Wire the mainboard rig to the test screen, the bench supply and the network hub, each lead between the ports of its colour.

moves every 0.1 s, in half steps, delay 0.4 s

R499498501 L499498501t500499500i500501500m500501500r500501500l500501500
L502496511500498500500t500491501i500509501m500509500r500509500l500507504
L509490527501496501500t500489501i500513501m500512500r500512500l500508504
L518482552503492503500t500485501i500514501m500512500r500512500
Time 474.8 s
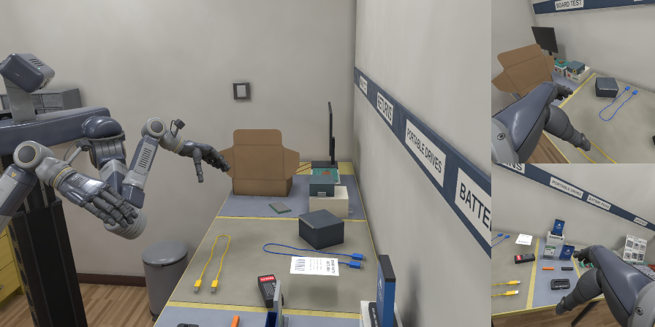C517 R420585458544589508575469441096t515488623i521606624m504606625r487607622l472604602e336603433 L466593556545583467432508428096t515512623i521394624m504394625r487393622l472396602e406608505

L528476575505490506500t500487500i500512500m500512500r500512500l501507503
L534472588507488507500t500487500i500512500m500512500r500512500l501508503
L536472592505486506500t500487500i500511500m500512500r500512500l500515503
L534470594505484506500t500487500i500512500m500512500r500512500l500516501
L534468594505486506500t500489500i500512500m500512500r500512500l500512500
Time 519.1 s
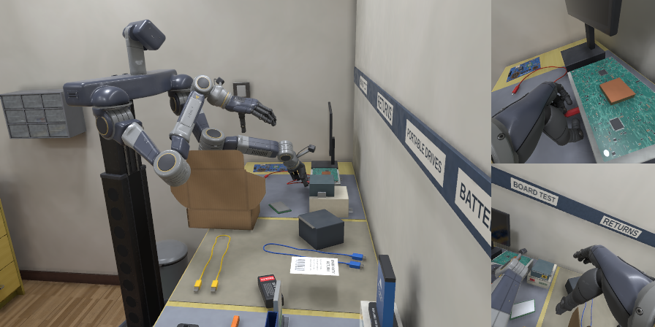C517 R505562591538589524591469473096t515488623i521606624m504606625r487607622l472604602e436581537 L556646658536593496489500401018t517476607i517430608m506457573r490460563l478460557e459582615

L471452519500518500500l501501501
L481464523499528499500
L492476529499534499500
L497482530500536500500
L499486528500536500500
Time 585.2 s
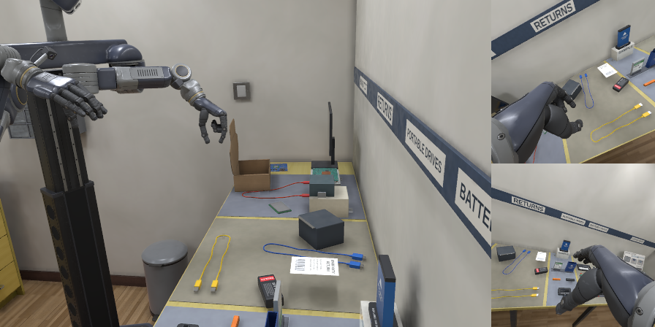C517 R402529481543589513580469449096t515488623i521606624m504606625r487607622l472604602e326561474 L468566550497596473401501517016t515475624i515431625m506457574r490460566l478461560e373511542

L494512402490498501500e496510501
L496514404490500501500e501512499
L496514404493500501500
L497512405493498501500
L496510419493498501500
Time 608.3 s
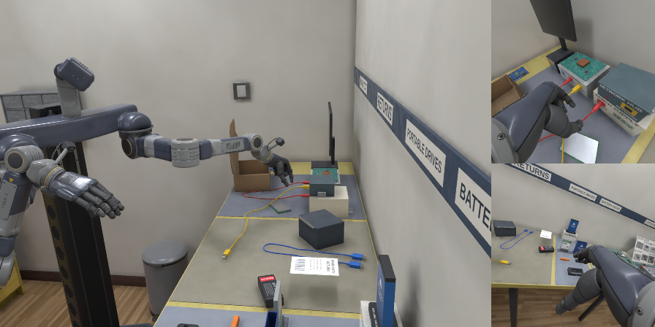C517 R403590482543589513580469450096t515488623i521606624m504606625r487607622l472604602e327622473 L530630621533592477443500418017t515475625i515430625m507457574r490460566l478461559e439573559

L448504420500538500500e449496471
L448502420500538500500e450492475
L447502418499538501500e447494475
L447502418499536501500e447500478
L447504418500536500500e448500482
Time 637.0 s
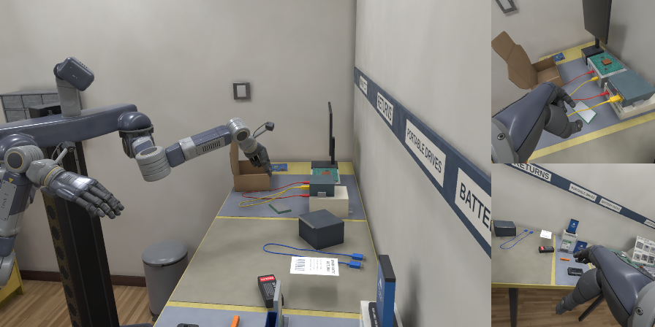C517 R403590482543589513580469449096t515488623i521606624m504606625r487607622l472604602e327622473 L514609602539592495490499400017t515475624i515431625m507457574r490460566l479461559e420579547

B524509477
B535512467
B543514460
B547515456
B549516455
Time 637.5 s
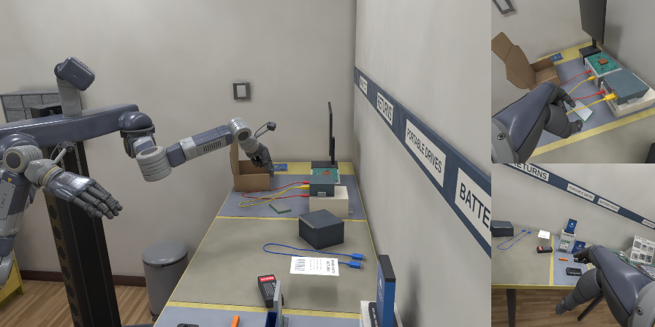C517 R402590480544589512579468448096t515488623i521606624m504606625r487607622l472604602e327622473 L516609597539592494488499401017t515475624i515431625m507457574r490460566l479461559e422579545

B546515456
B540513461
B532510470
B521507480
B509504490
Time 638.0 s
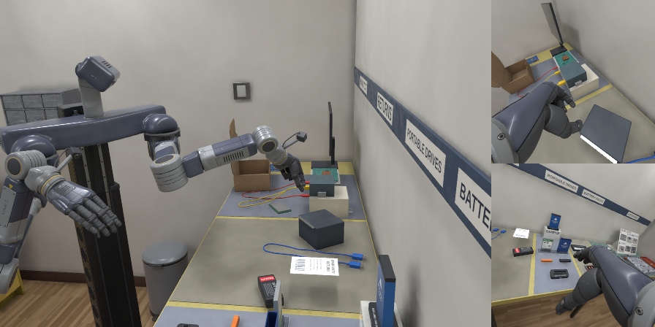C517 R410590459545589505570469435096t515488623i521606624m504606625r487607622l472604602e332622466 L541610557537592489472499404017t515475624i515431625m507457574r490460566l479461559e437579523

hold
hold
hold
hold
hold
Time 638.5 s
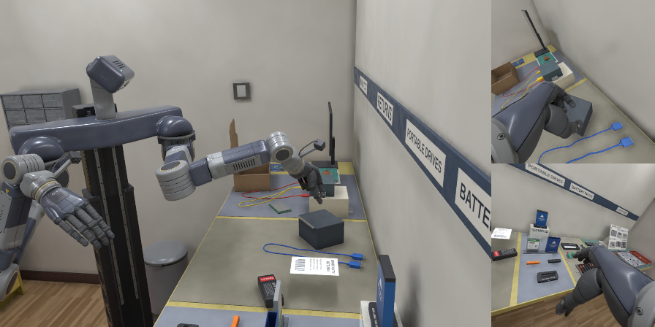C517 R410590449545589501564469430096t515488623i521606624m504606625r487607622l472604602e334622461 L549609535536592486464499407017t515475624i515431625m507457574r490460566l479461559e444579507

hold
hold
hold
hold
L506510492
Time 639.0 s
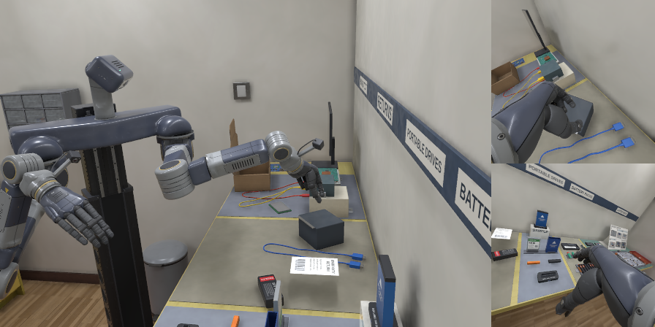C517 R410590449545589501564469430096t515488623i521606624m504606625r487607622l472604602e334622462 L549610535536592485464499407017t515475624i515431625m507457574r490460566l479461559e444579507

L515522478500502500500
L526536460
L536548445501504501500e528524507
L539558439e534526510
L540560437500504500500e538526512
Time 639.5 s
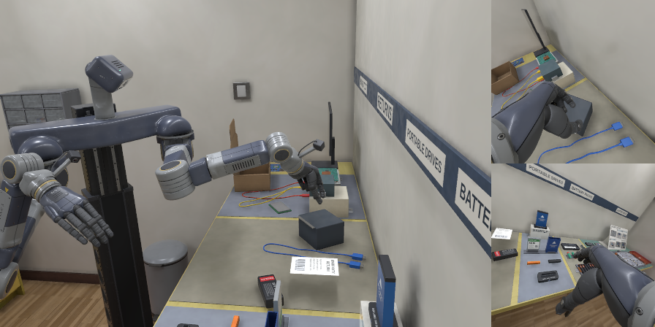C517 R410590449545589501564469430096t515488623i521606624m504606625r487607622l472604602e335622462 L551612533536592485464499407017t515475624i515431625m507457574r490460566l479461559e445581507

L541560435500504500500
L539562439499504501500
L535568452499504501500
L528572466
L516558482
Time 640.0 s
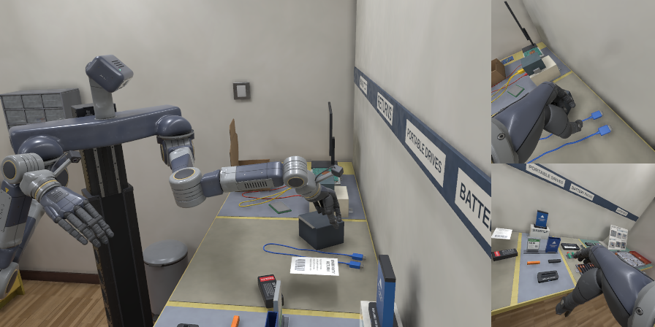C517 R410590449545589501564469430096t515488623i521606624m504606625r487607622l472604602e334622462 L560626517535592485461500408017t515475624i515431625m507457574r490460566l479461559e452587509

L507536493
L503516500e510502505
hold
L499498501
hold
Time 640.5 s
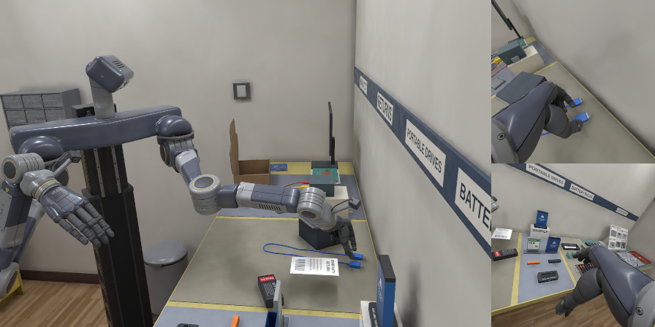C517 R410590449545589501564469430096t515488623i521606624m504606625r487607622l472604602e335622462 L568643507534593485460500408017t515475624i515431625m507457574r490460566l479461559e464595515

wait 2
L500504500
L501512499500498500500
L503522500
L504528499500498500500
L503526500
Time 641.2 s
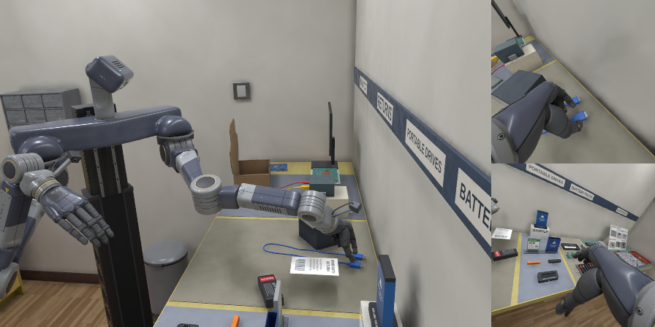C517 R410590449545589501564469430096t515488623i521606624m504606625r487607622l472604602e335622461 L569645507534593484459500409017t515475624i515431625m507457574r490460566l479461559e465595516

L500516503
L499506501
hold
hold
hold
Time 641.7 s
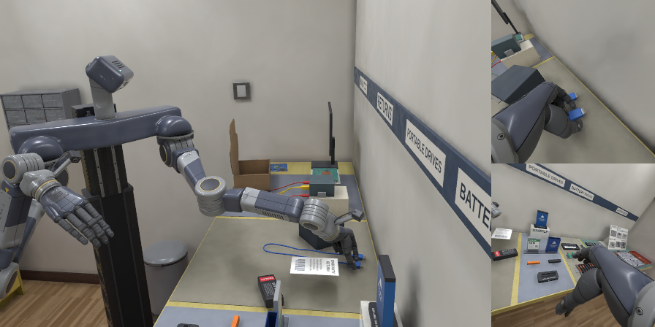C517 R410590449545589501564469430096t515488623i521606624m504606625r487607622l472604602e335622461 L570651506534593485461500408017t515475624i515431625m507457574r490460566l479461559e468598518

Lt500496500i500505500
hold
Lt500495500i500505500
Lt500495500i500505500
Lt500495500i501505500
Lt500495500i501505500
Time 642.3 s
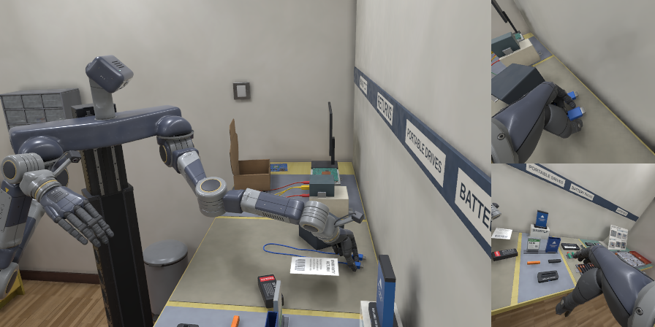C517 R410590449545589501564469430096t515488623i521606624m504606625r487607622l472604602e335622461 L570651506534593485461500408014t515474624i515433625m507457574r490460566l479461559e468598518

Lt500497499i500503499
Lt500493498i500506498m500500499r500500499l500500499
Lt501489496i502510496m500500497r500500497l501500497
Lt500492498i501507498
Lt500496499i500503499m500500497r500500497
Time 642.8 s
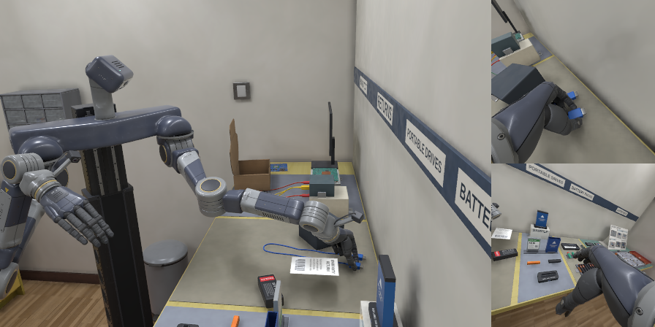C517 R410590449545589501564469430096t515488623i521606624m504606625r487607622l472604602e335622461 L570651506534593485461500408008t515470625i516438626m507457574r490460566l479461559e468598518

Lm500500497r500500497l500500498
Lm500500497r500499498
Li501504499m500500497r500499498l500499498
hold
L497496503t500493498i501507498r500499499
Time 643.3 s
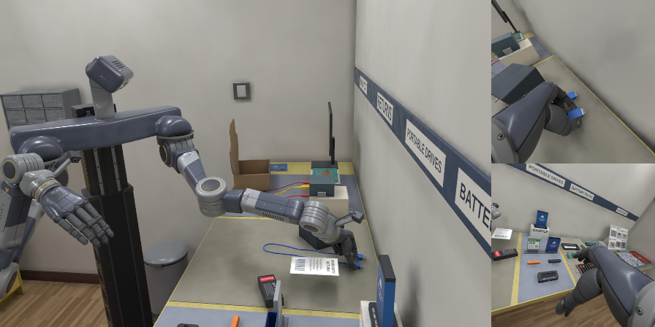C517 R410590449545589501564469430096t515488623i521606624m504606625r487607622l472604602e335622461 L570651506534593485461500408008t515470624i515438625m507457571r490460563l479461556e468598518

L497492503m500499498r500499498l500499499
L499480501t501492498i501508498l500499498
L500466503m500500497r500499498
L489450502500502500500m500500498r499499498
L467438503500510500500l500500499e452474471
L442438505500518500500e418476461
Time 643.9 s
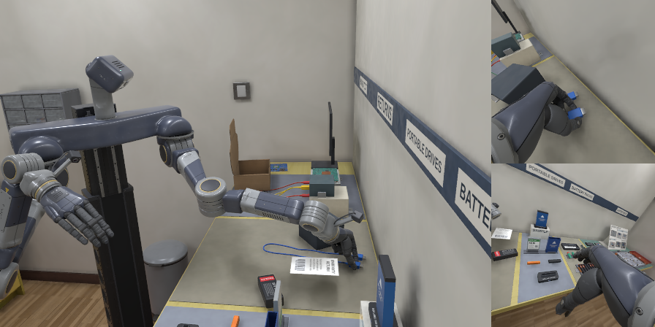C517 R410590449545589501564469430096t515488623i521606624m504606625r487607622l472604602e335622461 L570651506534593485461500408007t515469624i515438625m507456567r490459560l479459554e468598518

L419446506500526500500t501492498i501508498m500499499e393484463
L406456507500530500500t501490497i501510497r500499499e384486471
L405462511500532500500t501488497i502512496e385478481
L409474516500534500500t501486496i502513495m500500499l500499499e394478491
L416486518500536500500t501485496i502515495r500500499e407474499
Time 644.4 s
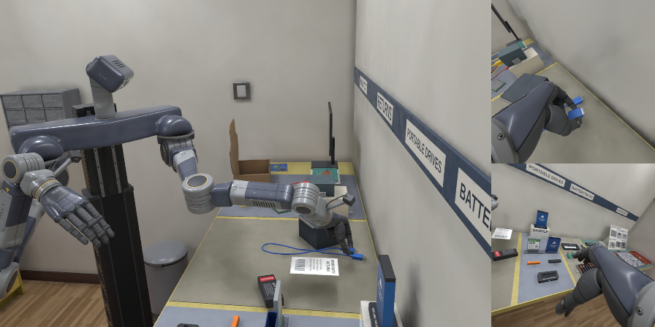C517 R410590449545589501564469430096t515488623i521606624m504606625r487607622l472604602e334622462 L563638506533593482454499411008t515469624i516438625m507456564r490458557l478459552e457593512

L424496521503536500500t501483495i502516495e418474505
L431504522503536500500
L437510523500536500500i503516494
L440516523500538500500
L442518523501538501500
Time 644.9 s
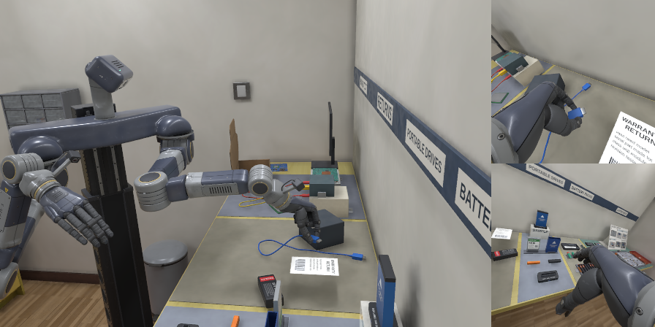C517 R410590449545589501564469430096t515488623i521606624m504606625r487607622l472604602e334622462 L535629508525592471426499433007t516469624i515439625m507455563r490457556l478458551e421585507

L444522524501536501500
L445526526500536500500t501486496i502514496e473510509
L447528525500538500500t501491498i501509498
L452538519500534500500t501493498i501507498
L463552515500528500500t501492498i501508497
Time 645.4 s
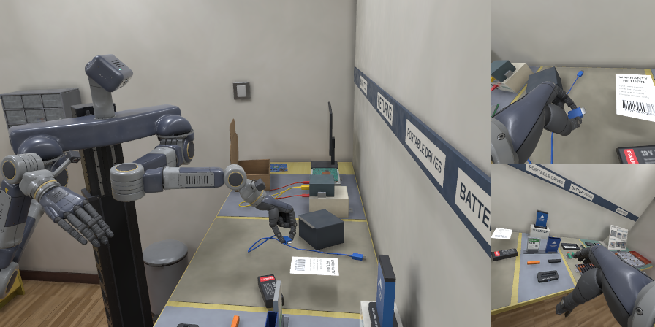C517 R410590449545589501564469430096t515488623i521606624m504606625r487607622l472604602e334622462 L517633514514593465407500463007t515469624i516439625m507455563r490457556l478458551e408580510

L475556512500518500500t501493498
L490546507i501507498
L500532503m500500501l501501501
L501520501
L500510503
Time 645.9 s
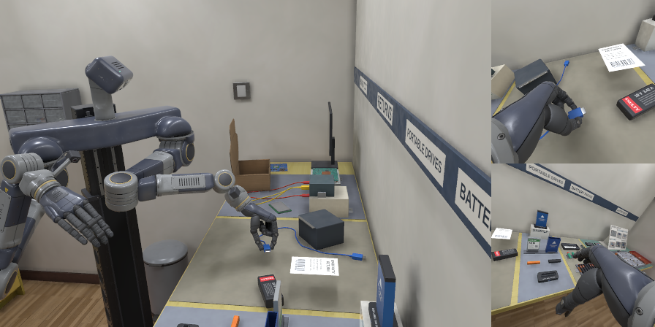C517 R410590449545589501564469430096t515488623i521606624m504606625r487607622l472604602e335622461 L505643519504593463400500490008t516469624i516438625m507455563r490457556l478458551e404590513

hold
L500500503
hold
hold
hold
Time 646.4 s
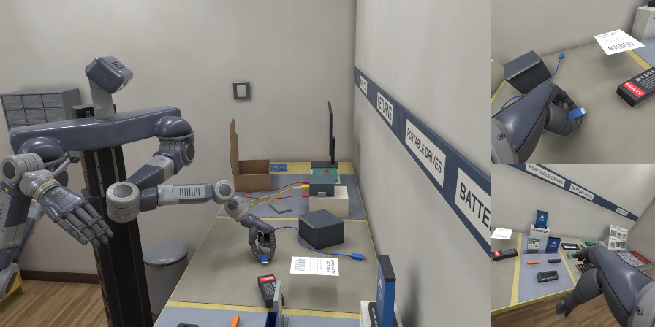C517 R410590449545589501564469430096t515488623i521606624m504606625r487607622l472604602e335622461 L503651519503593463400500493008t516469624i516438625m507455564r490457556l478459551e403598515

hold
L501500501
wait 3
Lt500496499i500504499
Lt499500500i500501500
Lt500502500i500498500
Lt500503500i500497500
Lt500504500i500496500
Lt500504500i500495500m500500502r500501502l500500502
Lm500501505r500500504l500501504
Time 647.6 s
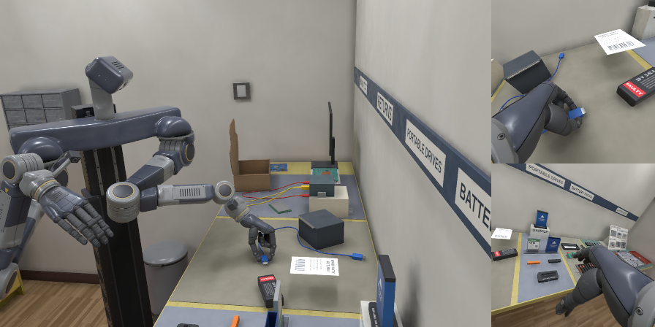C517 R410590449545589501564469430096t515488623i521606624m504606625r487607622l472604602e335622461 L504651519503593463400500493010t516471624i516437626m507455564r490457556l478459551e403598515

Lt500502500m499502507r500501503l500501503
Lm499501507r500502506l501502504
Li499500500m499500505r500502505l501501503
L500496503m500500502l501501504
L500492503m500500502r500500502l500500502
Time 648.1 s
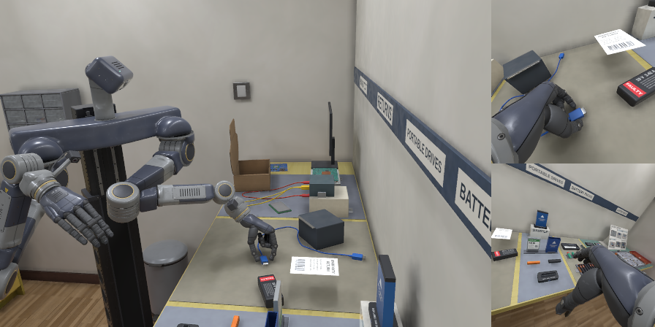C517 R410590449545589501564469430096t515488623i521606624m504606625r487607622l472604602e335622461 L504651519503593463400500493016t516475624i516431625m507456567r490458559l478459554e403598515

L500482503r500500502l500500502
L501470504
L510458502500496500500e510458488
L527444500500488500500e522442483
L544446501500478500500
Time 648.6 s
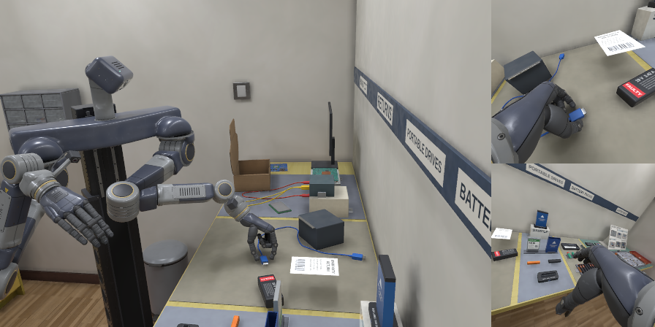C517 R410590449545589501564469430096t515488623i521606624m504606625r487607622l472604602e335622461 L504650519503593463400500493017t515475624i515431626m506457573r490460565l478461559e403597515

L559462503500470500500
L569470502500464500500
L571474500500464500500
L569476502500464500500
L569480502500464500500
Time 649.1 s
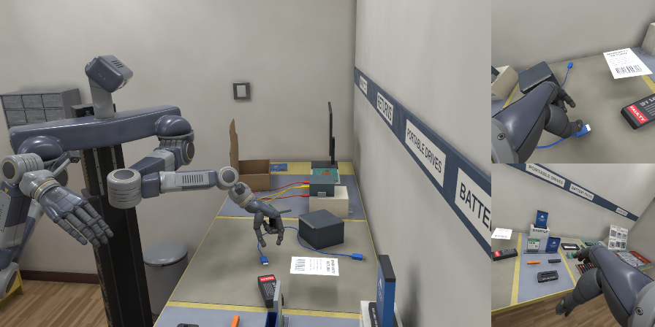C517 R410590449545589501564469430096t515488623i521606624m504606625r487607622l472604602e335622462 L511637519507593463402500481017t515476624i515431626m506457574r490460566l478461560e407586511

L569484502499464499500
L571490500499464499500
L571496500500464500500
L571498500500464500500
L569502502500464500500e572532505
